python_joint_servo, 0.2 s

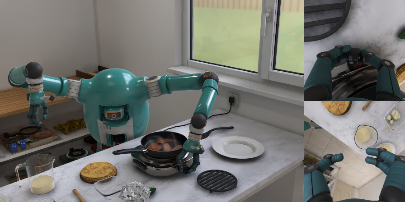R joints 134 77 -81 84 -70 106 -130, 534 -291 1081, 1 0 -100, 98 -20 1, 48, tips 0 -33 129, 12 32 131, -12 32 131. L joints 114 91 -107 98 -66 48 -46, 545 349 816, 20 -27 -94, 37 -87 33, 28, tips 0 24 145, 12 -15 144, -12 -26 147. Torso joints 387. Base. Camera 2012 161 1662, -95 3 -32, 4 100 -3
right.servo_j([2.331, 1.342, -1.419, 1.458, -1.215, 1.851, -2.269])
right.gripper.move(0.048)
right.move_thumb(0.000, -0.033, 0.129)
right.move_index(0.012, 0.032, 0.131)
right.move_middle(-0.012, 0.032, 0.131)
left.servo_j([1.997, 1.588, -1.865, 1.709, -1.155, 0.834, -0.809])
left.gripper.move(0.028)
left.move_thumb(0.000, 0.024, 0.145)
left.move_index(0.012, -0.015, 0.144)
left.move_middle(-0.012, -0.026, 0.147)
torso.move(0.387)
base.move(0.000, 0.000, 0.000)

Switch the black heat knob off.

right.servo_j([2.330, 1.342, -1.420, 1.460, -1.214, 1.850, -2.268])
right.move_index(0.012, 0.033, 0.131)
right.move_middle(-0.012, 0.033, 0.131)
left.servo_j([2.036, 1.544, -1.882, 1.694, -1.217, 0.920, -0.733])
left.gripper.move(0.012)
left.move_thumb(0.000, 0.013, 0.141)
left.move_middle(-0.012, -0.014, 0.144)
